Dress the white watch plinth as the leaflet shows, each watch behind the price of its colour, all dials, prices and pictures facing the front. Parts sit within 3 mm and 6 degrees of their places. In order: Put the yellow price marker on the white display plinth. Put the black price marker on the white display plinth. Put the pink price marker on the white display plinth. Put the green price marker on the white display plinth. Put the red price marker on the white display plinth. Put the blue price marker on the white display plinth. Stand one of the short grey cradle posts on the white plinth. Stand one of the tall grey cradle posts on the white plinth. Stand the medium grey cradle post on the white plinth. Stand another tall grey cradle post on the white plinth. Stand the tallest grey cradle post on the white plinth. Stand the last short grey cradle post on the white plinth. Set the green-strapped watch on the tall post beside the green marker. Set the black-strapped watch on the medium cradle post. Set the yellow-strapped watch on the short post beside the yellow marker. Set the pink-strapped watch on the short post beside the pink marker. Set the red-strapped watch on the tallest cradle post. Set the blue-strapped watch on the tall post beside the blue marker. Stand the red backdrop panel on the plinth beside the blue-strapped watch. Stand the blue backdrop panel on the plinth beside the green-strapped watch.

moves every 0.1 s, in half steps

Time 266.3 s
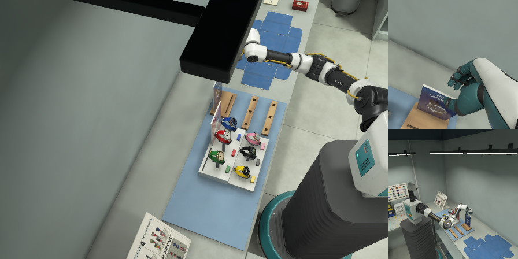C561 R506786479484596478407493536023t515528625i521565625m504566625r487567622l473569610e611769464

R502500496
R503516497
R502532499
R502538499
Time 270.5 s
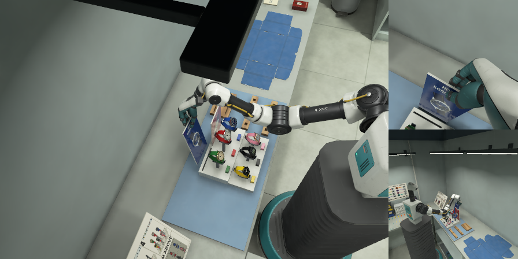C561 R474783408508591459405519524000t515540625i521556626m504554625r488553622l473552610e562773405

R493504437519492473500
R501510467514496483500
R505508490
hold
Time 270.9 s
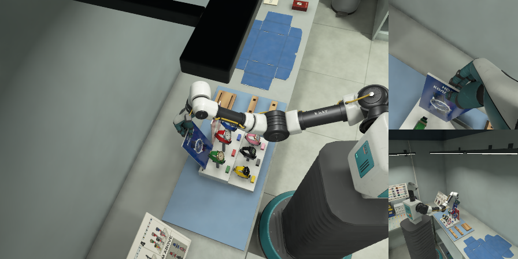C561 R474785399523592469408531523000t515540625i521556626m504554625r488553622l473552610e557765395

hold
Rt500517494r499500500
hold
hold
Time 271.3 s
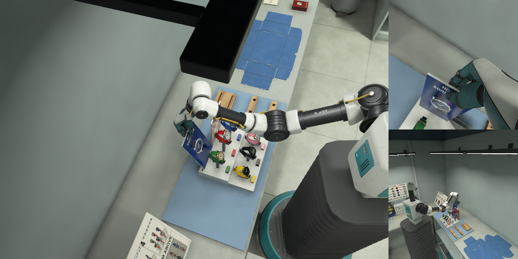C561 R474785400522592468408530523000t515540625i521556626m504555625r487553622l473552610e557766395

R503496495
R505496496
hold
hold
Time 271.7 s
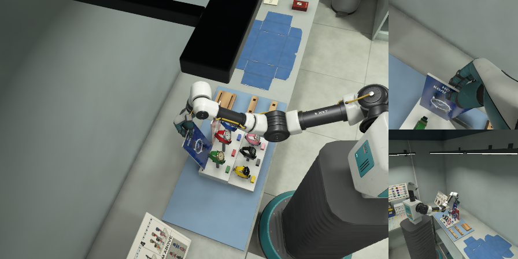C561 R474785399522592468408530523000t515540625i521556626m504555625r487554622l473552610e558766395

hold
R500502500500500497500
R497506500500502494500
R496508501500504494500
R496506501499504496500
